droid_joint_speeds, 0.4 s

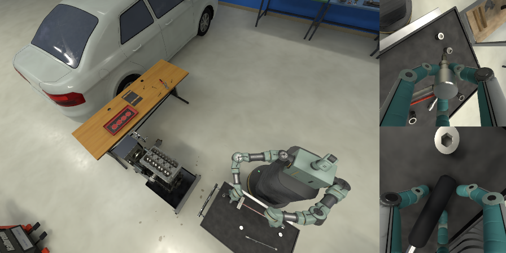R joints 91 61 -103 96 112 -88 -118, 510 -392 847, 8 0 -100, -100 1 -8, 53, tips 0 -35 146, 30 17 146, -30 18 146. L joints 108 -17 -106 49 162 -145 29, 520 -42 1028, -2 48 -88, 0 88 48, 15, tips 0 20 146, 11 -7 145, -12 -7 145. Torso joints 322. Base. Camera 789 -522 2515, -37 -34 -87, -56 82 -9

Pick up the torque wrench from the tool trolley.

[-0.01, 0.00, 0.00, -0.01, 0.00, 0.01, -0.01, 0.69, 0.000, 0.021, 0.000, -0.016, -0.009, 0.000, 0.016, -0.010, 0.001, 0.00, -0.01, 0.00, -0.02, 0.00, -0.01, -0.01, 0.80, 0.000, 0.000, 0.000, 0.000, 0.000, 0.000, 0.000, 0.000, 0.000, 0.000, 0.000, 0.000, 0.000]
